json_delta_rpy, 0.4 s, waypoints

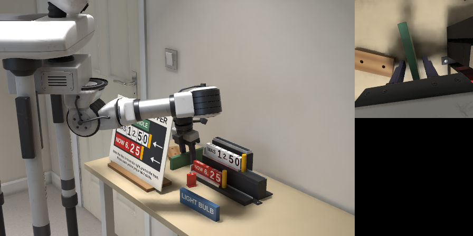R 545 338 29, 12 11 -99, 65 -76 0, 44. Base. Camera 559 -1395 753, -3 95 -31, 100 3 0

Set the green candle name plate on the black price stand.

{"arm": {"position": {"x": 0.3, "y": -0.2, "z": -0.5}, "rotation": {"roll": 0.4, "pitch": -0.3, "yaw": 0.6}, "grip": 0.00}, "base": {"forward": 0.3, "left": -0.3, "turn_left": 0.0}}
